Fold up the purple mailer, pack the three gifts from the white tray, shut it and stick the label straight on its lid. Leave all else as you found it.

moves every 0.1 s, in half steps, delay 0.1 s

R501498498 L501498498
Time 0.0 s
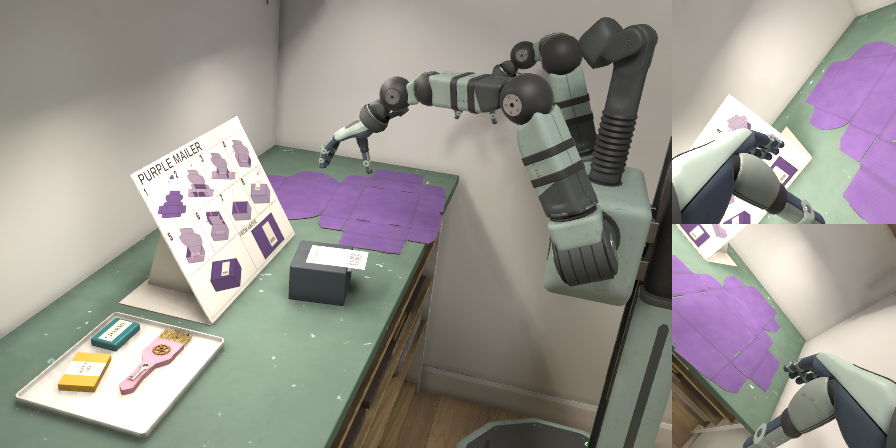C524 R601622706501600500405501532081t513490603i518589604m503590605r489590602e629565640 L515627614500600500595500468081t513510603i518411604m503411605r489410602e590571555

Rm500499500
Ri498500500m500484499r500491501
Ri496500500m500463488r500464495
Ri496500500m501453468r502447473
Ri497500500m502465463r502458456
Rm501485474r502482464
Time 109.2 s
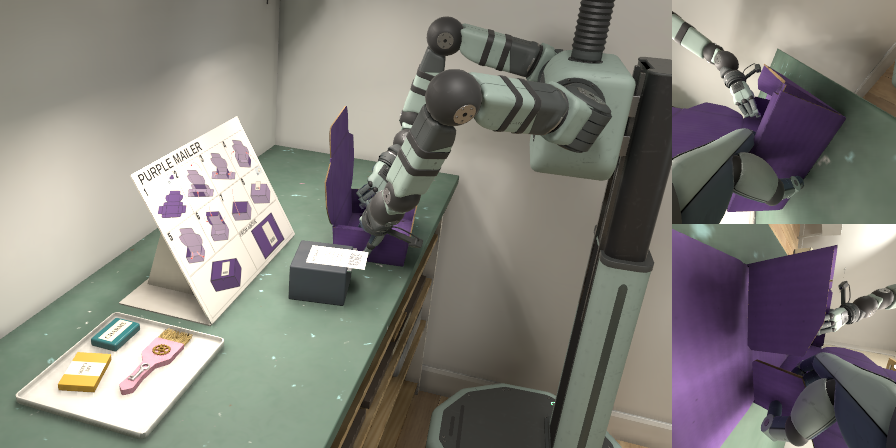C524 R526667651433574503495500400008t514523591i515549592m506537562r492534555e572565680 L527670593472595514491512401014t513473604i517444605m503448605r490447603e554567532

Rt500498499i501495500
R502500499i501495500
Rt500507498i500496497
Rt502515495i502491493m500500497r500500498
Rt502522490i503486488
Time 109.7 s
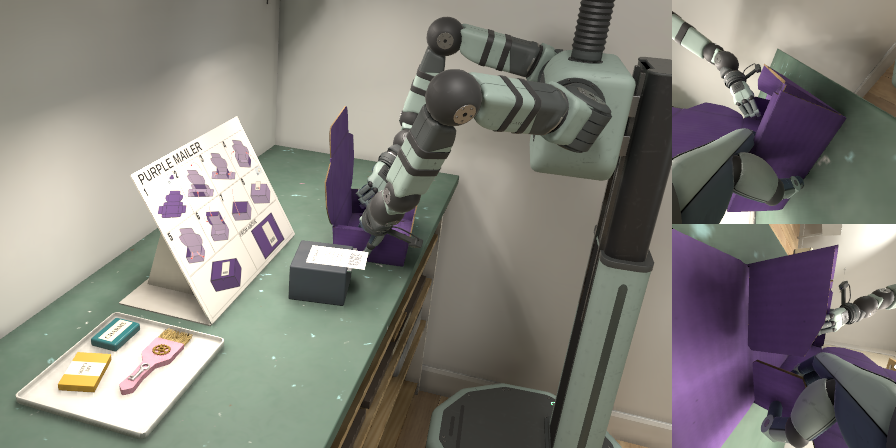C524 R526668651433574504495500400001t514525590i517540589m505537561r492534555e571565680 L527670593472595514491512401015t513473604i517444605m503448605r490447603e554567532

Rt503522489i503487490r500500497 Lt500499500
Rt503524487i503487491m500500497r500500498
Ri503486490r500500498
Rt503523485r500500498
Ri503486488m500500497
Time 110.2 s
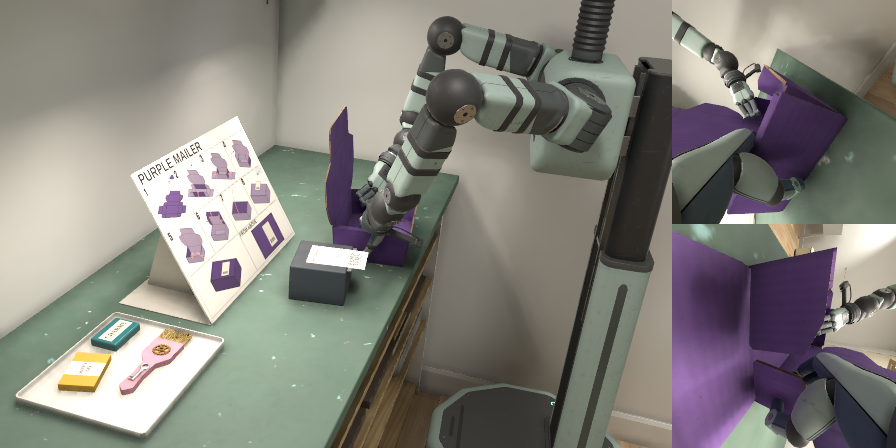C524 R526667651433574504495500400000t514527591i517538589m506538558r491535554e572565680 L527670593472595514491512401016t513475605i517444605m503448605r490447603e554567532

Rr500500498
hold
Rm500500498r500500498
hold
hold
hold
Rm500500498r500500498
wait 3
Rr500500498
hold
R502500499499500502500
R502502501500500508500
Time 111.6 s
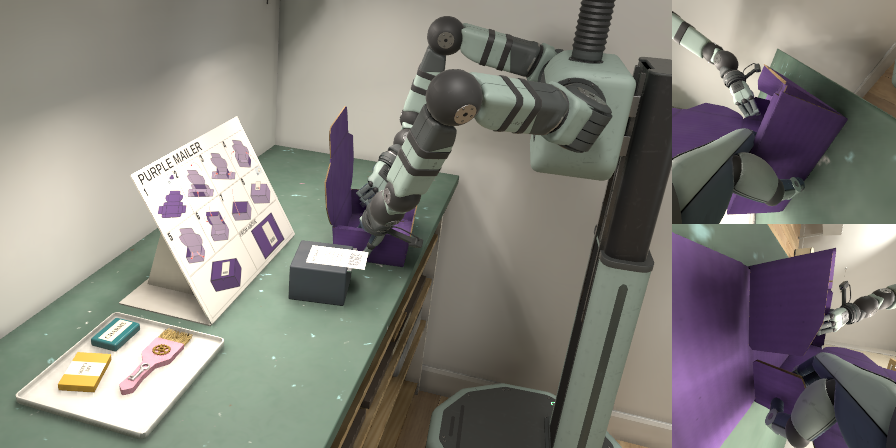C524 R526667651433574504495501400000t514527591i517538589m506539553r491538551e572565680 L527670593472595514491512401016t513475605i517444605m503448605r490447603e554567532

R504504501499500511500
R504504501499500511500
R504506501499500513500
R504506501499500513500
R502506501499500511500
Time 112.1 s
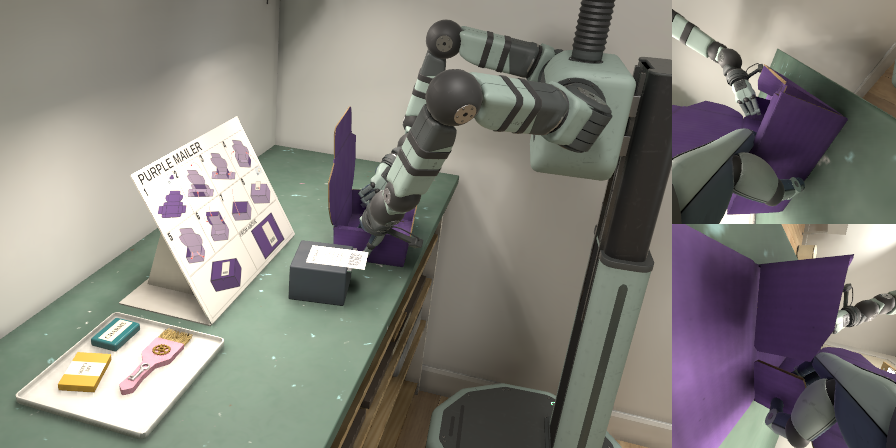C524 R527668651426567504495501400000t514527591i517538589m505539553r491538551e571568681 L527670593472595514491512401016t513475605i517444605m503448605r490448603e554567532

R502506501498500509500
R502506501500500506500
R501504502499500504500
hold
R501504502
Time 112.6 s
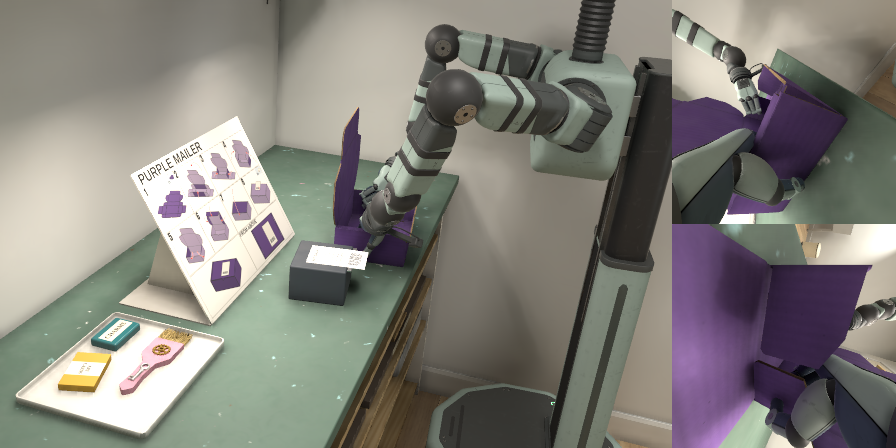C524 R527668651423563505495501400000t514527591i517538589m505539553r491538550e571570682 L527670593472595514491512401016t513475605i517444605m503448605r490448603e554567532

hold
L502500501500504500500
R499502502 L504500499500510500500
L506500498502514499500
R496500501 L506500498500514500500
L506500498500510500500
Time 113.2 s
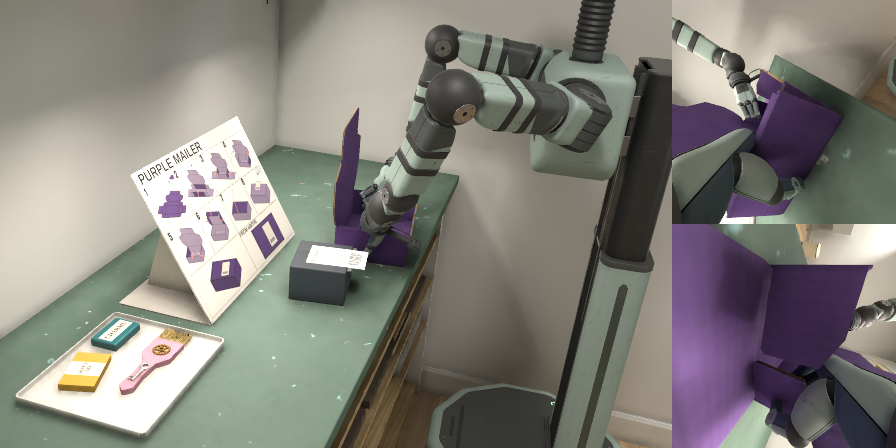C524 R527668651423564505495501400000t514527591i517538589m505539553r491538550e571570682 L527670592473595517482513402016t513474605i517444605m503448605r490448603e554567533

Lr500502499
L502500499500502500500
Lr500501500
hold
Lt501495499i500502500m500502500
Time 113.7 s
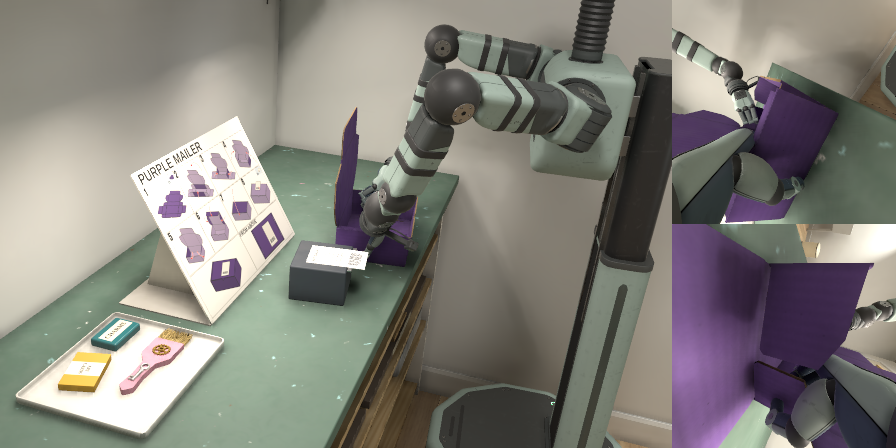C524 R526668651423564504495501400000t514527591i517538589m505539553r491538550e571570682 L528670592474595518480513403015t513474605i517444605m503448605r490448603e554567533

Lt501490497i500504499m501503499r500502499
L502500501t502485495i500507498m501505498r500503499
hold
Li500504499m500504499
Lt502485495i500503499r500502499
Lt502483494i500504499m500503499r500502499
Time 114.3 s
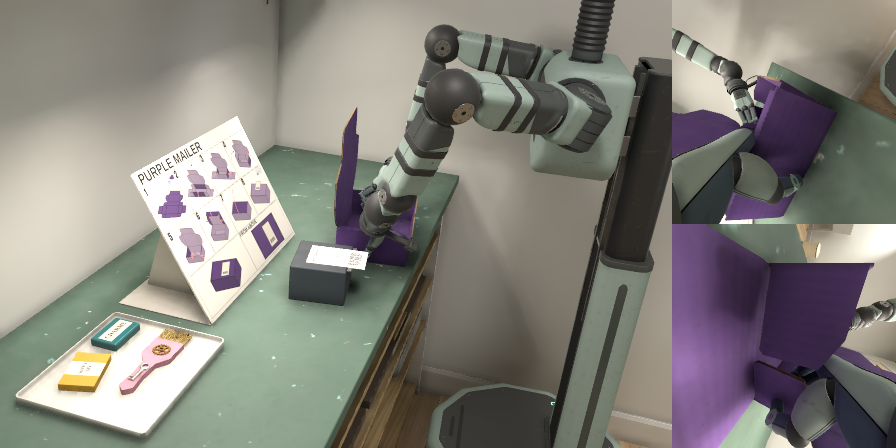C524 R526668651423564505495501400000t514527591i517538589m505539553r491538550e571570682 L527670592474595517480512403007t513470604i517451603m504451604r490451602e554567533

Lt502482493m500503499
Lt502481493i500504499m500504499
L503500503
hold
Lm500504498
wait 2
L503500503504500501500
L503498503
hold
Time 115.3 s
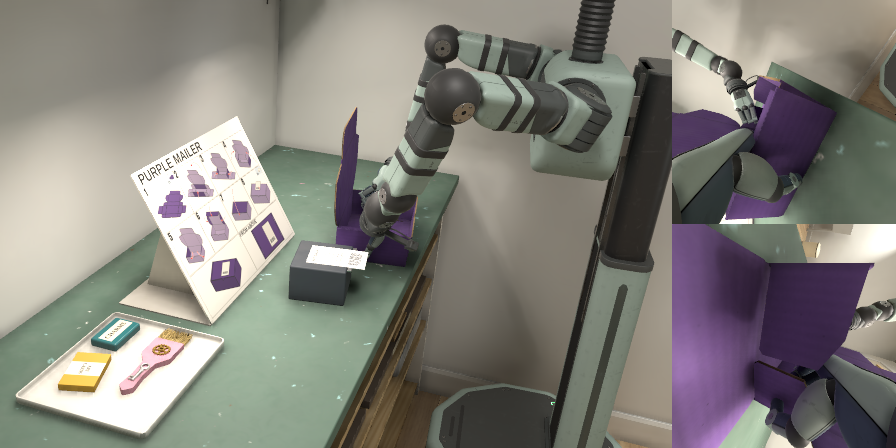C524 R526668651423564505495501400000t514527591i517538589m505539553r491538550e571570682 L528670592474595518480513403005t513469604i518452604m503452605r489451602e554567533

hold
Rt502513493i502492494r500500499
R501498502t500499500i500499500r500500501
Ri500501500r500500501
Ri500501500r500499500 L502498501503500503500
Rt500500499r500500499 L506498500506496515500
Rt500499499i500502501 L513498501508492529500
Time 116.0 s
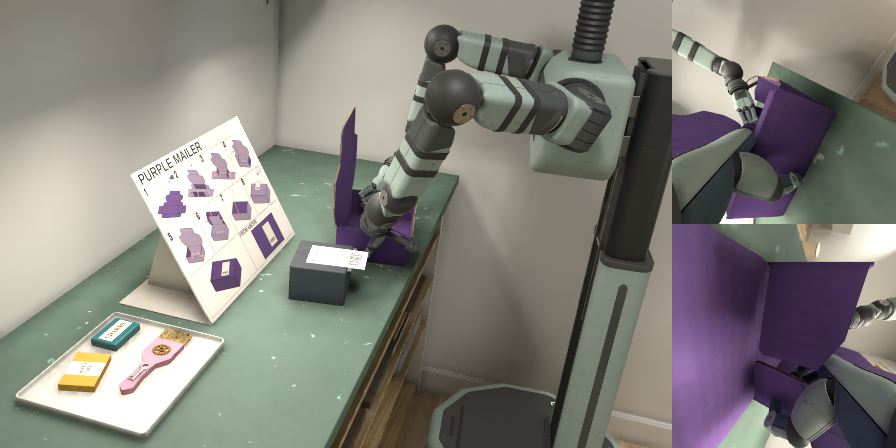C524 R526667651423563504495500400001t514525592i517539589m506538553r491538551e571570682 L528670592470593519481514403005t514469604i518452604m503452605r489451602e554567531

Rt500495499i499505501m500500501 L513500501508492535500
Rt500493500i498512502m500498504r500498502 L510504499507496533500e512536470
Rt500491499i498515502m500500505r501496505 L508512498506498528500t498481492e508540477
R499492504t499489500i498515502m500499503 L505512496506498521500
R501456504t498488498i498513500m500500505 L505514496t497481492
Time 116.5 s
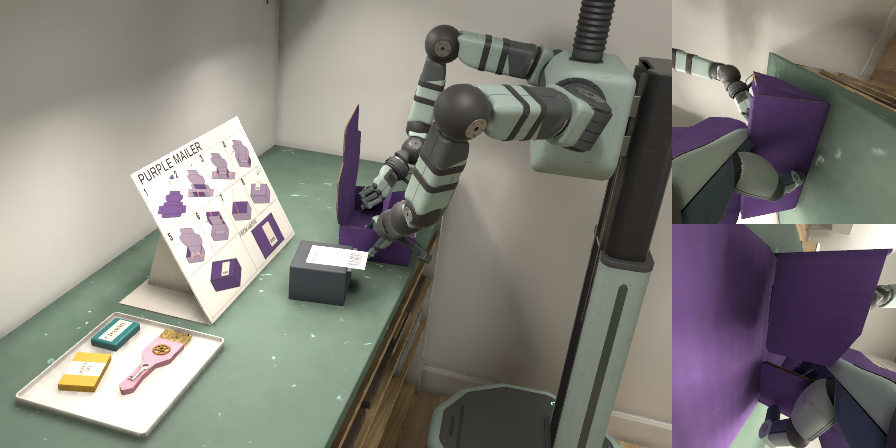C524 R526667651423563504495500400020t514514591i515555592m506537557r492535553e571570682 L528669593449583521483514402006t517470605i518452603m503452605r489451602e557572526

R507422502499502498500t498487499i498511500r500498503 Lt498481492
R517428502497508488500t499492500i499507500m500500504r500498503
R525458501492514479500t500501499r500499501
R530480502493518473500t501506499r500500499
R530490502493520473500t501506499 Li499504498
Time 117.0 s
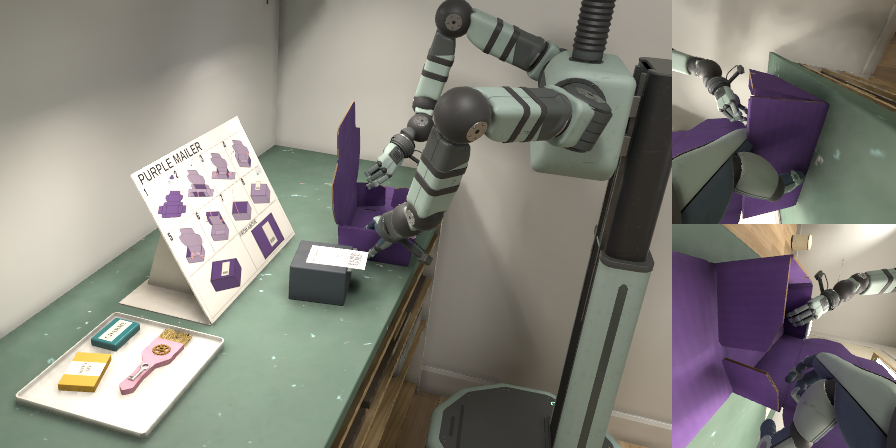C524 R532653652435575510483498401030t512509591i513565592m506537562r492533556e576552679 L529669592449583522483515403005t517469604i518452604m503451605r489450602e557572526

R532492504493520473500t501504500
R535492505492520471500t501503500
R536494504492520471500t501503500
R534496503492520471500t500502500
R530500504492520471500
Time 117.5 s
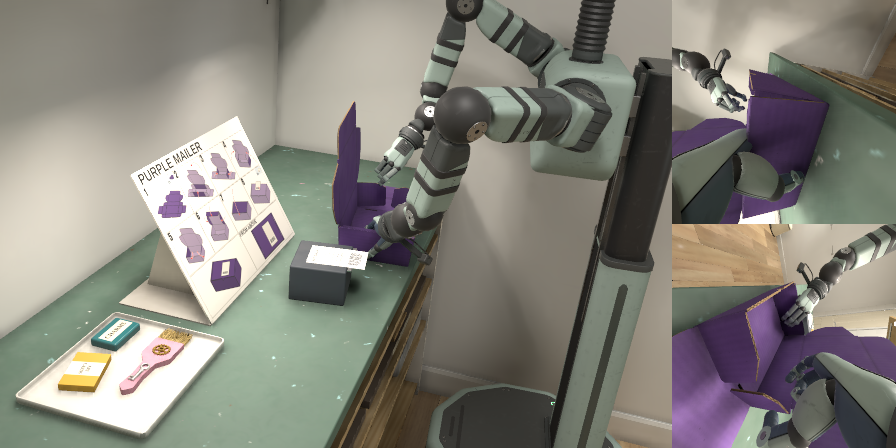C524 R542653653459590514464498407026t513513591i513565592m506537562r492533555e580543675 L529669592449583522483515403005t517469604i517452603m503451605r489450602e557572526

R526504503493518473500
R521524502495512481500
R518544503497506490500e479534498
R509556504e471550502
R502556501
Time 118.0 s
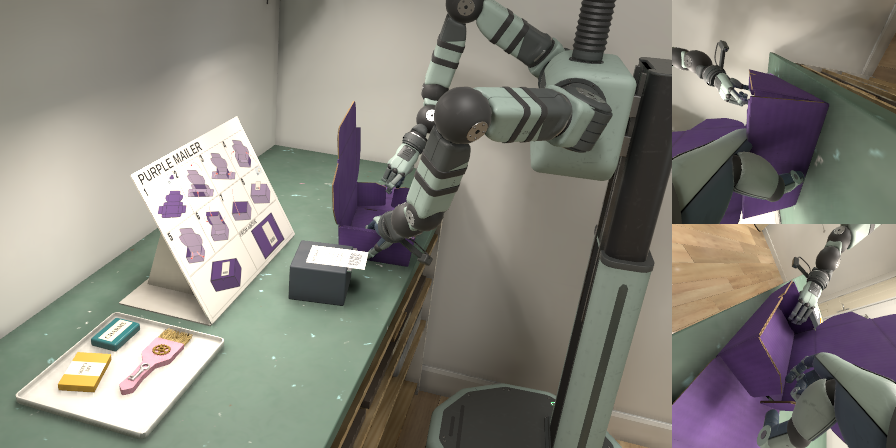C524 R547661654472595513456500410026t513513591i513565592m506537562r492533555e577548674 L529669592449583522483515403005t517469604i517452603m503451605r489450602e557572526

R502534501500500500500
hold
hold
R501500498m499499501
Rt500501500i500498500
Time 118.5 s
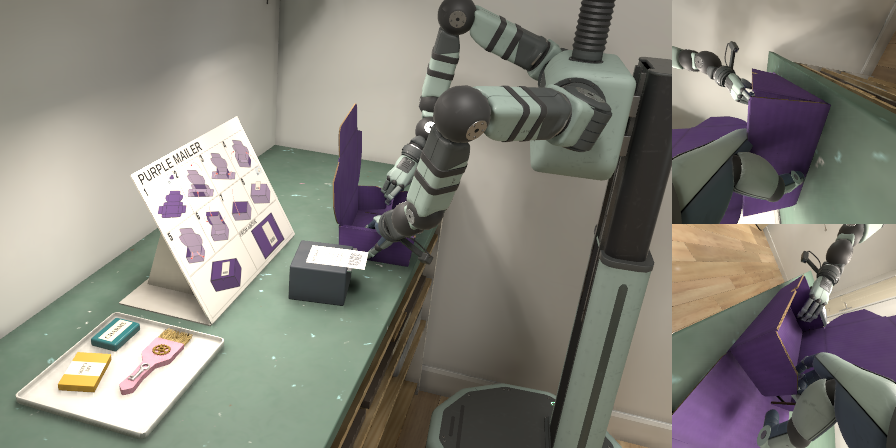C524 R547666654472595513456500410026t513513591i513565592m505537562r492533555e575552675 L529669593449583521483514402006t517470604i517452603m503451605r489450602e557572526

R508500498t501504500i501495500
R515496496t501504500 Li500503499
R517494493i501495500m501500500
R517496493i500495500 Li500504499
Rt500502500i500495500 Lm501507497
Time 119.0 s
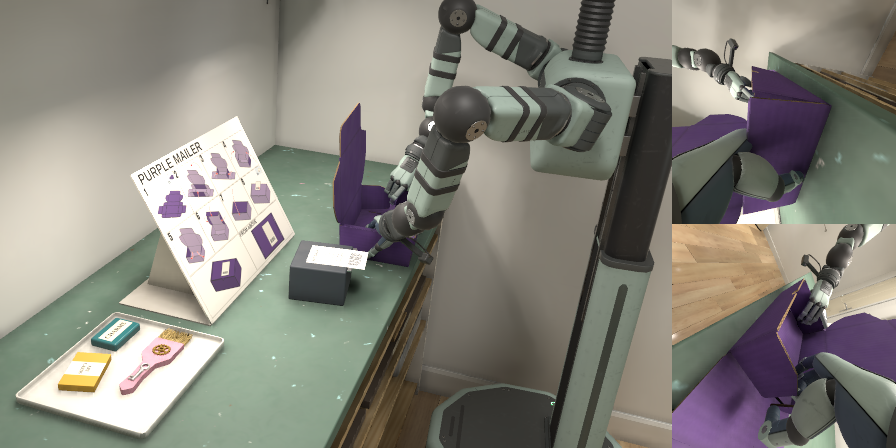C524 R550665653472595513456500410017t514517591i514558592m505536563r492533555e576551674 L529669593449583522482515403006t517469604i517451604m503450605r489448602e557572526

Rt500503500i500495500 Li500506499
R502498499t500504500i500495500
Rt501504500i501495500
Rt501504500i501495500
Rt501504500i501495500
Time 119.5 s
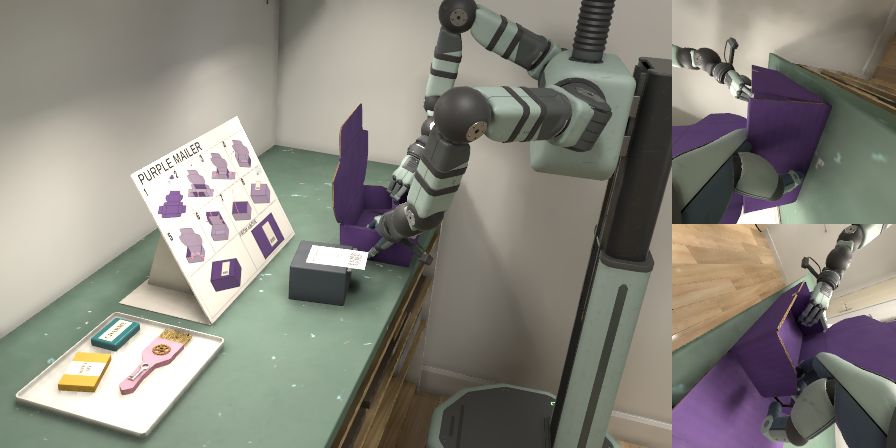C524 R550665653472595513456500410008t515523591i515550592m506536563r492533555e576551674 L529669593449583522482515403006t517469604i517451604m504450605r489448602e557572526

Rt500504500i500495500
Rt500504500i500495500
Rt500504500i501495500
Rt500503499i501496499
Rt500504499
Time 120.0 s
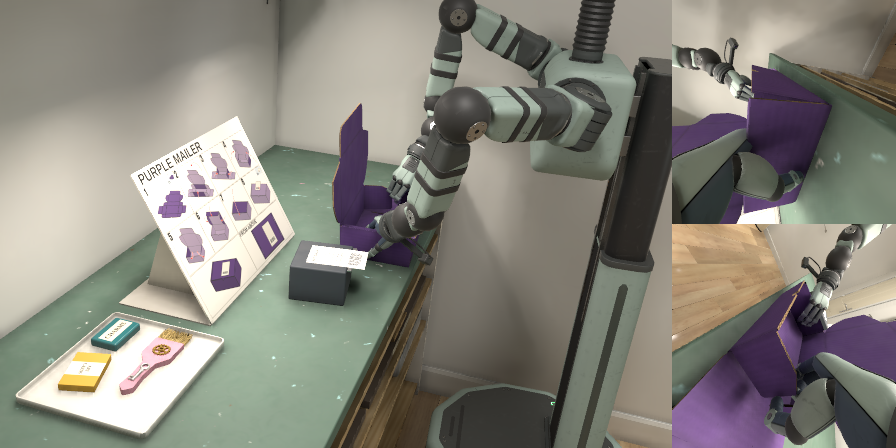C524 R550665653473595513456500410000t515529591i516544592m506536563r492533555e576551674 L529669593449583522482515403006t517469604i517452604m504450605r489448602e557572526

R501500498t500505500i499500500
R499502498
R499506498t500503498i501496498
R498506501t501510493i503488491m500500498r500501498
R498506501t502517487i504482485m500500497r500500497
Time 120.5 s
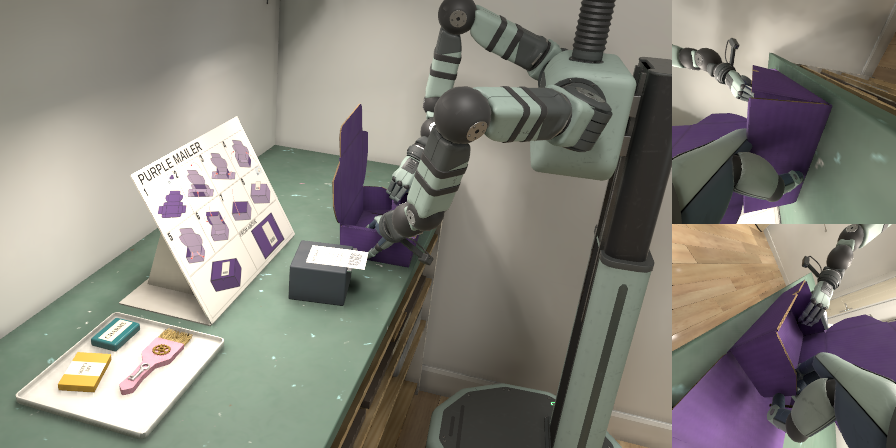C524 R550666653473595513456500410000t515532590i516543591m506536562r492534555e575552674 L529669593449583522482515403005t517469604i517452604m504450605r489448602e557572526

Rt503517488 Lt500482493i500506497
Rt502513492i503486490m500500497r500500498
Rr500500498 L500512492
Rm500500497r500500498
Rt501510494i502490493m500500498
R504496493500504500500t501504498i501496498m500499500r500500501 L500514492
R507494488499508498500t500499500i500501500m500500501e502492501 L500516492
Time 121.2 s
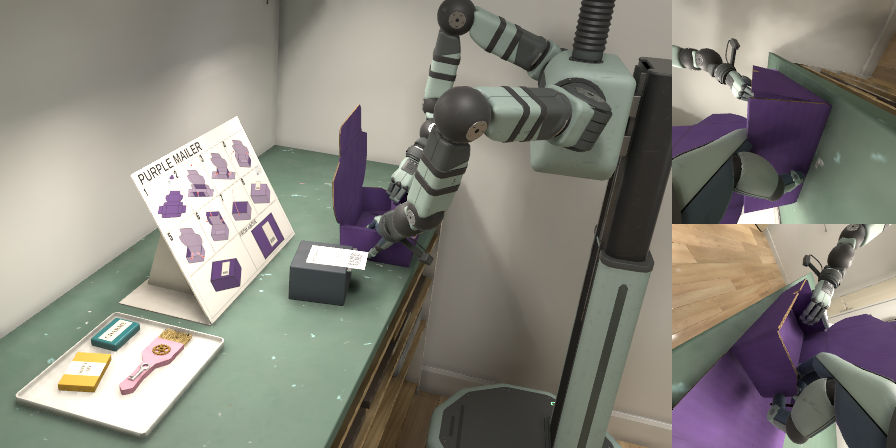C524 R550666653473595513455500411000t515531590i516542591m505537559r492534551e575552674 L529669593449583522483515403006t517469604i518452604m504450605r489448602e557572526

R506492486499510498500e504490507 L500518492
R506490486499510498500t500499500i500501500e505490505 L500520492t498481492i499505498r500504499
R506492486499510498500t500499500i500501500 L499522490
R506492486499510498500t500497500i499503500 L499524490
R506492484499508498500t500493501i498509500m500499500r500500501e506490490 L497526490
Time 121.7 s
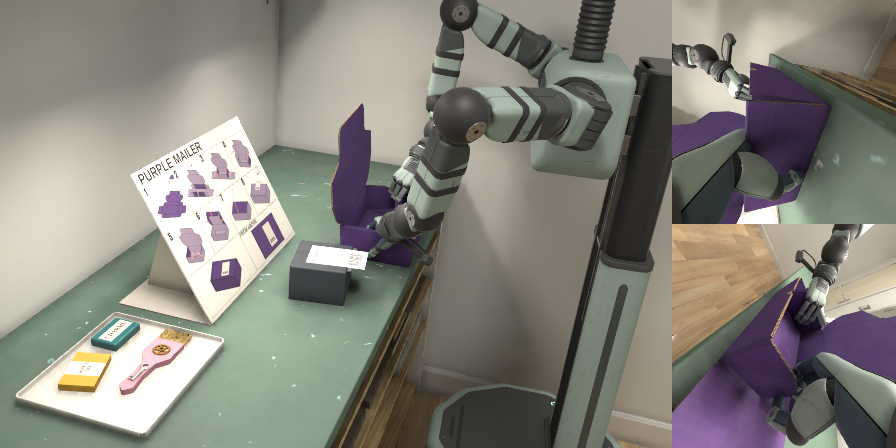C524 R552664649476596515447500415000t514529590i516545591m505537560r492534552e577549673 L529669593449583523482516403005t516468604i517451604m504450606r489447603e557573526

R505490482498510499500t499490500i498512500m500499501r500500502e506490498 L497526488
R498490471494512493500t499490501i498513500m500500502r500500503e506488498 L497526488
R493490460492512488500t499490501i499512500m500500502e506488490
R494492454t498490501i499511500e503494489
R497498453t499491501i499509500r500500501e499502490 L497524488498498509500
